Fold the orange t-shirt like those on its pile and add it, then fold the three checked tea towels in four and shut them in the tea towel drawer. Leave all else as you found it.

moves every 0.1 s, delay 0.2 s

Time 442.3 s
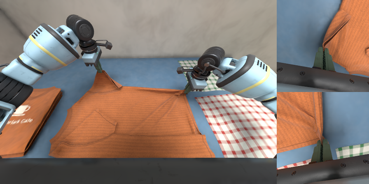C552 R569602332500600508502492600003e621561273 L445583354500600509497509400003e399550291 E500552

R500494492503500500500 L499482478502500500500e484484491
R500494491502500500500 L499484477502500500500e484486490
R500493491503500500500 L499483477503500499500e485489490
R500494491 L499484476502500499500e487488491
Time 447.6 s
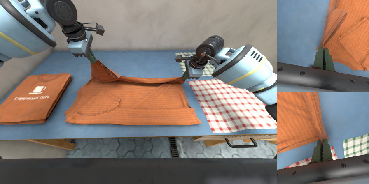C552 R568595352501597526502474597003e615559280 L444565352501597526498526404003e391535288 E500552

R500500512 L500499512 B488500500
R500500511 L500500511 B489500500
R500500510 L499500510 B490500500
R500500509 L500500509 B491500500
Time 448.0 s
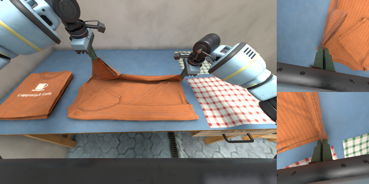C552 R568595358501596526502474596003e611558283 L444565357501596526498526404003e394535289 E500552

R500500507 L501500507 B492500500
R500500506 L500500506 B494500500
R500500505 L499500505 B495500500
R500501504 L500500504 B497500500
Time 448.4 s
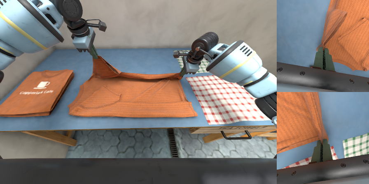C552 R568595361501596526502474596003e609558284 L444565361501596526498526404003e396535291 E500552

L500500502 B498500500
R500500501 L500500501
hold
hold
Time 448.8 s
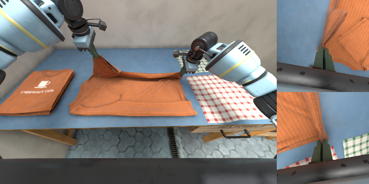C552 R568595362501596526502474596003e608558285 L444565362501596526498526404003e397534291 E500552

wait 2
R500501498502500500500 L500504495502500500500
R500502497504500500500 L500508490504500500500
R500503496505500500500 L499512485505500500500
R500504495506500500500 L499514483506500500500
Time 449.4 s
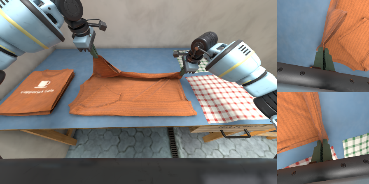C552 R568595362501596527502473596003e608558284 L444565361501596527498527404003e396535290 E500552

R500505494507501500500 L499517481507500500500
R501505493507501500500 L500517480507500500500
R500505493507500500500 L500517480507501499500
R500506493507500500500 L499517480507501499500
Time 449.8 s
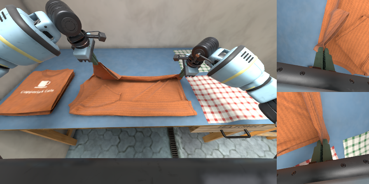C552 R568597360502593536502464593003e613560281 L444571354500593536498536407003e388540285 E500552

R500506493507500500500 L499517480506500500500
R500506492507500500500 L500517481506500500500
R500506493507500500500 L500517481506500500500
R500507493506500500500 L499517481506500499500
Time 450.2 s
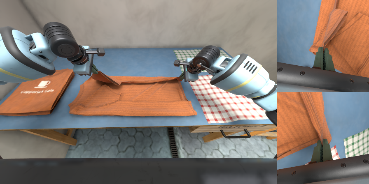C552 R568599357502589545503455589003e617563276 L444579346501589545497546411003e381545279 E500552

R500506493506500500500 L499517481506500499500
R500506493506500500500 L500518481506500500500e489506487
R500506493507500500500 L500518481506500500500
R500506493507500500500 L499518481506500500500
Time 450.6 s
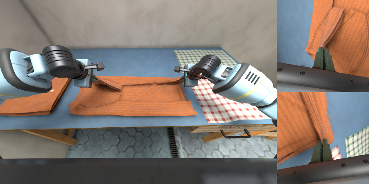C552 R568602354502585553502447584003e621565271 L444586337502584554498554416003e375549273 E500552

R500506493506500500500 L499519481506500500500
R500505493506500500500 L499519481506500500500
R500505493506500500500 L500519482506500500500
R500505493506500499500 L500519482506500500500
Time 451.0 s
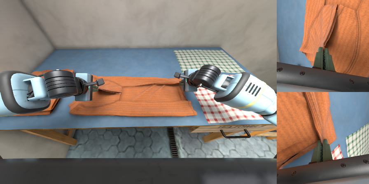C552 R568604351502579561502439579003e624567266 L443594329502579561498561421003e371553268 E500552

R500505493506500499500 L500519482506500500500
R500504494506500500500 L499518483506500500500
R500503495505500500500 L499515487505500500500
R500502497503500500500 L500511491503500500500
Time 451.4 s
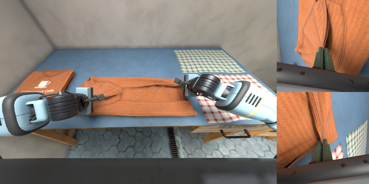C552 R568606348502573568502432573003e626569262 L443602321502573568498568427003e369558262 E500552

R500501498502500500500 L500506495
hold
R500500500
hold
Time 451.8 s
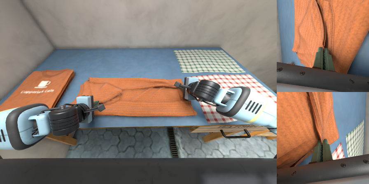C552 R568607346502569572502428569003e627570260 L443607317502570572498572430003e368562260 E500552

hold
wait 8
R501502496501500499500 L500500498500501499500
R502502493503501499513 L500500496499501498513
R502499496 L500499498
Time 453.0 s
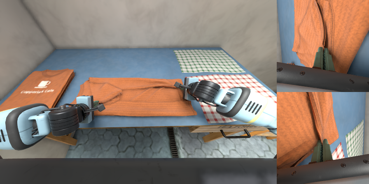C552 R568607346502569572502428569003e627570260 L443607317502570572498572430003e368562260 E500552

R501497501 L500497502
R500498503 L500497503
R500499501 L500499501499500500500
R500498496 L500499496496500500500
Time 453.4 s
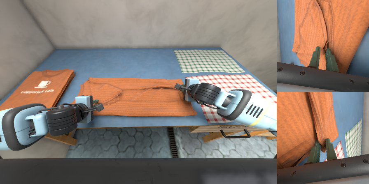C552 R568607345503567574502426567016e628570259 L443606317504570571499571430016e367561259 E500552

R500497491 L500498491493500500500
R500495486499500500503 L499496486490500501503
R499492483498500500505 L499494484487500501505
R499488482495499500500 L499490484486500501500e498486505
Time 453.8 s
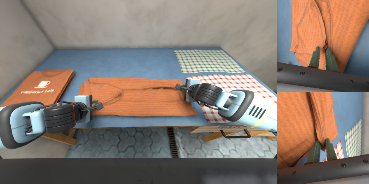C552 R568606343503567574502426567016e628570258 L443606314503575566499566425016e367560259 E500552

R499485483493500500500 L499488484486500501500e499484506
R500483486490501501500 L499485489486500501500
R500482489489501502504 L500484494486500500504
R501482490487502502500 L501483496487500500500
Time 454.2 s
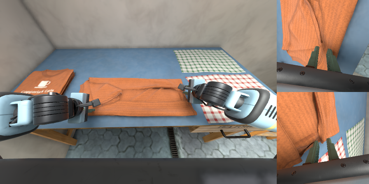C552 R568601335503573568502432573021e631567257 L442601307502587549498549413021e367554261 E500552

R503481491486503502500 L501482497488500501500
R505480492486503502500 L501480499488500501500
R507480492486503502504 L501479501488500501504
R508479493486503502500 L502477502488500501500
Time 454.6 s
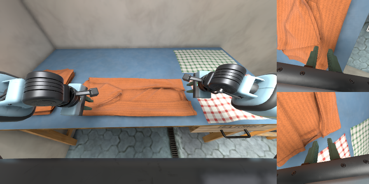C552 R569593331503585553507447585025e630562260 L443593306502595532497532405025e368549265 E500552

R508478494487503502500 L502477503488500500500
R507482496489502502500e498488507 L502481504490500500500
R505487497492501502500e499490505 L501487504493500500500
L501493502
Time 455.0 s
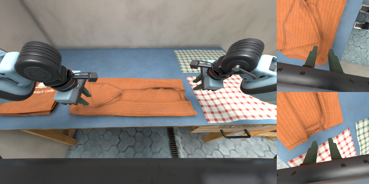C552 R572584328502594535512465593029e629557264 L443584307501599515497515401029e372545270 E500552

R501498500
hold
R500500500
R499501499500501500500 L500501501
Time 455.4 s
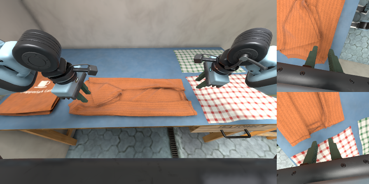C552 R573581327501595530513470594029e629554265 L444581307501599511497511401029e374543273 E500552

R497501496499504500500 L503500507500504501500
R493501492499507501503 L507500513501508502503
R489502488498510503500 L511500520501512502500e512497513
R486503484497512504500 L514501525501515502500e518496517
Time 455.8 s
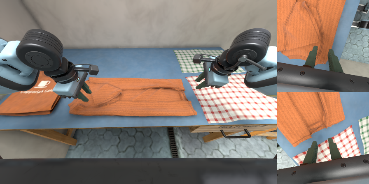C552 R572581326502595530517470594030e629554266 L445581309501599511493511401031e375543274 E500552

R485503484497514503500 L517500527502516502500
R484503484497514503500e495499507 L518500526502516502500
R483503485497514504500e497493506 L519500525502517503500
R483504485497514504503e497492506 L520501523502517503504
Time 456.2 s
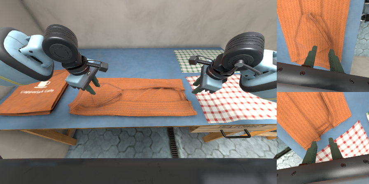C552 R566582320503596526535475590032e627556268 L451581320500599513471512405032e382542280 E500552

R483504486497514503500e493497509 L522500522502516502500
R483504487497514503500e493497509 L522500521502516502505
R483504488497514504500e494494508 L523501519501517503500
R482504488497514504503e495492508 L524501518502516503500
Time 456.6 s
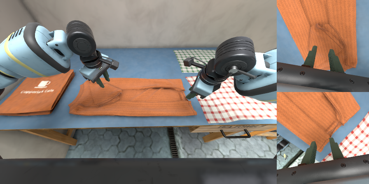C552 R559584314503598522555480581035e625553271 L460581330500599515448513415032e391542287 E500552

R482504489497515504500 L524500516502516502500
R482504490497515504500 L524500514501516503500
R482505490498515504500 L525502513501516504500
R482506491498515505500 L527503512501516505504
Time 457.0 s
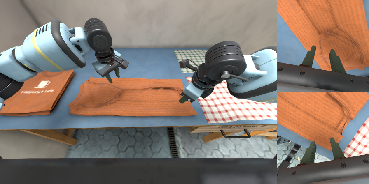C552 R551586309501598518572487568038e621551275 L470581337500599517429512431037e402541293 E500552

R481506492498515505500 L528504511501516506500
R480505492498516505504 L530506511501515506504
R480506492498516505500 L531508511501515506500
R480506493498516505500 L532509510501516506500
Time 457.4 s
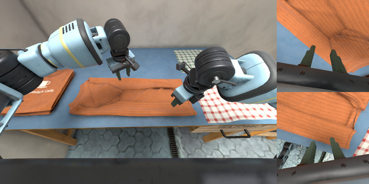C552 R543588305498599515586494550039e617554279 L482583342496598518414506450042e414540298 E500552

R480506493499515505500 L534510509501516506500
R480507493499515505500 L535511509501515505500
R479507494498516506500 L537513507501515505503
R478507495498516506503 L538514506501516506500e543500498
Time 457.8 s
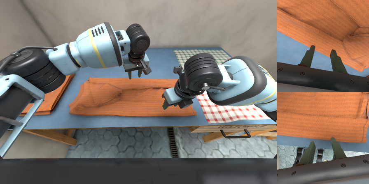C552 R535591302494599515596501529042e611558282 L496587347492598520404498471042e431540301 E500552

R478507496498515505500 L539514505501516506500e546500496
R480507496499515505500 L538513504501515506500e544502492
R484506497499512504500 L531511503501512504500
R488504498499508503500 L522507502501508503500
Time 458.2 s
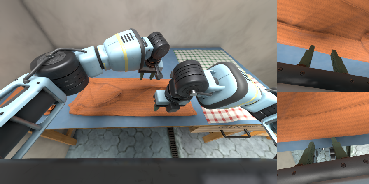C552 R525594300489598514599510506045e605562285 L512593349488597523401489494045e449540300 E500552

L510504501500504501500
R498501500500501501500 L503501500
L500500500500500500500
R500500500
